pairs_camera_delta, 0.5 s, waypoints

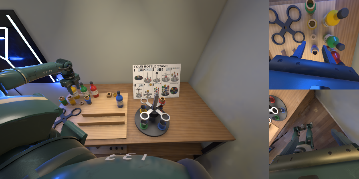R 381 92 102, 0 76 64, 87 32 -38, 110. L -440 6 663, -15 72 68, 28 -63 73, 54. Base. Head 30 40. Camera 596, 0 -77 -64

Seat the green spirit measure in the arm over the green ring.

L: position x=-133 y=+23 z=+14 rotation rx=+0.8 ry=-1.2 rz=+2.1 | base forward=+0 left=+0 turn_left=+0.0 | head pan=-0.1 tilt=+0.0
